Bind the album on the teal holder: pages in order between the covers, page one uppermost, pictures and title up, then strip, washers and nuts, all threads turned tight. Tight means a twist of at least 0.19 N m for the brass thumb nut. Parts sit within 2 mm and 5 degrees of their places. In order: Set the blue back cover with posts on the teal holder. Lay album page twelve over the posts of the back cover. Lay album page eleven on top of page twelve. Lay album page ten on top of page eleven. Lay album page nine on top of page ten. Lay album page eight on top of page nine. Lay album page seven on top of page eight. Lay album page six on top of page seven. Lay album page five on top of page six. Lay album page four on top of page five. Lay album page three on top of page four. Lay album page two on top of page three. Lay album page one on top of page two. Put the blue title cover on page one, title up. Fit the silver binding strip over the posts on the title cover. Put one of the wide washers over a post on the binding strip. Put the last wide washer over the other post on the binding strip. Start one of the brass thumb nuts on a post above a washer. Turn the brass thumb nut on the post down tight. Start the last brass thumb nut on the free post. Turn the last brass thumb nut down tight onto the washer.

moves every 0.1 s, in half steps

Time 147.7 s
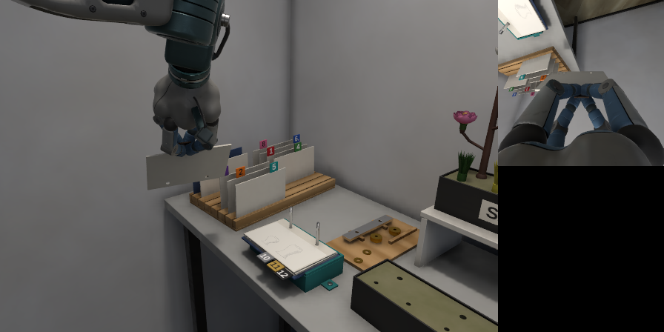C521 R473552413482583553414461531003t500490657i511500656m500511657r489500657e439487331

R533526490522542494500i470497478m499469477r533497475
R538528489523546492500i470497478m499469477r533497475
R538528489523548492500i470497478m499469477r533497475
R537530490523548492500i470497478m499469477r533497475
R537530490523548492500i470497478m499469477r533497475
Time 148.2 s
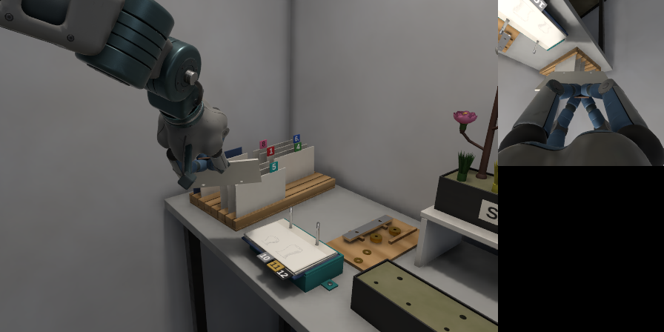C521 R483559411512570570429456555003t500490657i511500656m500511657r489500657e430481322

R536530492523548492500i470497478m499469477r533497475
R535528494523548492500i470497479m499469477r533497475
R535530494523548492500i470497479m499469477r533497475
R536530492523546492500i470497479m498469477r533497475
R536530492523546492500i470497479m498469477r533497475
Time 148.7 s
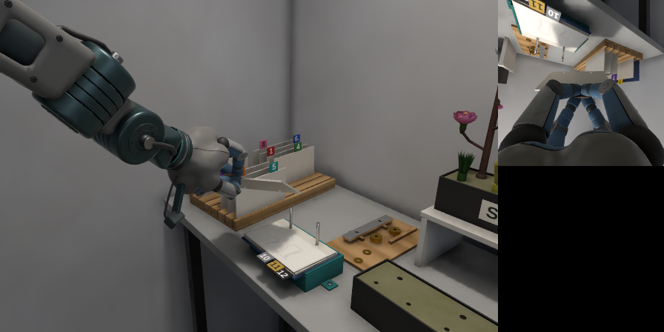C521 R494566409547553571453447571003t500490657i511500656m500511657r489500657e428480327

R535528494523546492500i470497479m498469477r533497475
R530528498521542491500i470497479m498469477r533497475
R529530497521538491500i470497479m498469477r533497475
R527534496522536489500i470497479m498469477r533497475
R518540496518528487500i470497479m498469477r533497475
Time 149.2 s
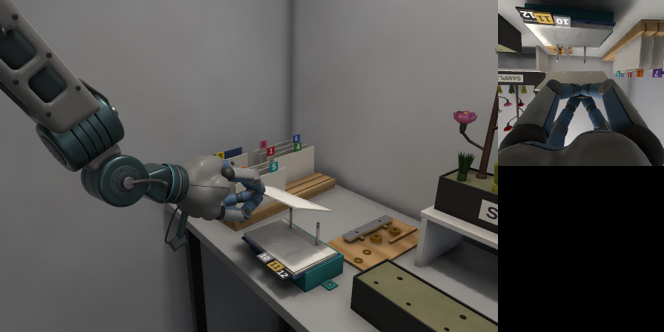C521 R503574407574536557476435572003t500490657i511500656m500511657r489500657e430486349

R504542500514516487500i470497479m498469477r533497475
R499534497510508490500i470497479m498469477r533497475
R499522497507504492500i470497479m498469477r533497475
R498512499503502495500i470497479m498469477r533497475
Ri470497479m498469477r533497475
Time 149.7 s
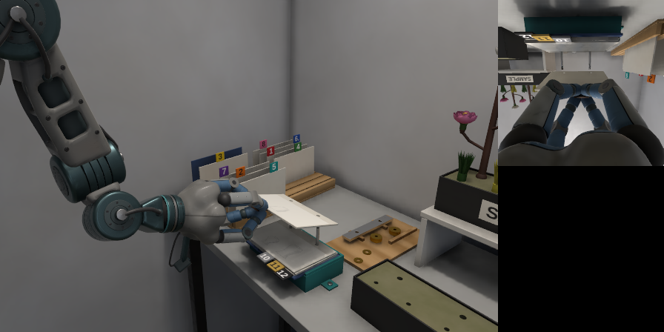C521 R504581407580525554475431568003t500490657i511500656m500511657r489500657e433497365

Ri470497479m498469477r533497475
Ri470497479m498469477r533497475
Ri470497479m498469477r534497475
Ri470497479m498469477r534497475
Ri470497479m498469477r534497475
Ri470497479m498469477r534497475
Ri470497479m498469477r534497475
R501502498i470497479m498469477r534497475
R500506496501500498500i470497479m498469477r534497475
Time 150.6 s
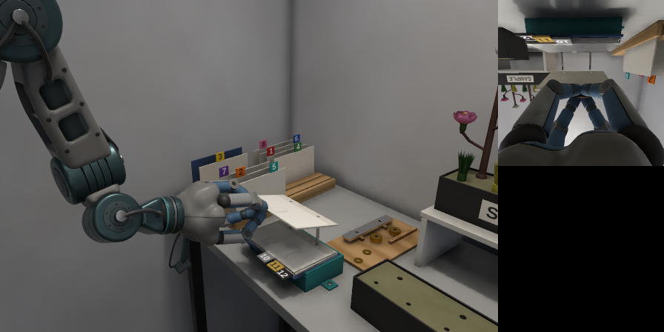C521 R504582406581524554475431568003t500490657i511500656m500511657r489500657e433497366

R499508493i470497479m498469477r534497475
R501508494i470497479m498469477r534497475
R502510496i471497479m498469477r534497475
R501510498i471497479m498469477r534497474
R498508504i471497479m498469477r534497474
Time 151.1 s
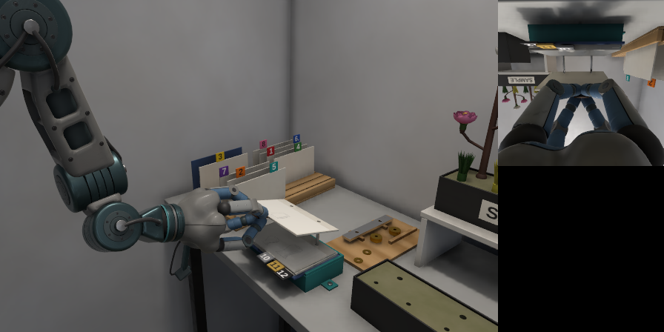C521 R504584406581524554475431568003t500490657i511500656m500511657r489500657e435500367

R499506502t499522486i471497479m498469477r533497475
R501508498t499522486i471497479m498469477r533497475
R501510498t499522486i471497479m498469477r534497474
R501510498t499522486i471497479m498469477r534497474
R500508500t499522486i471497479m498469477r534497474
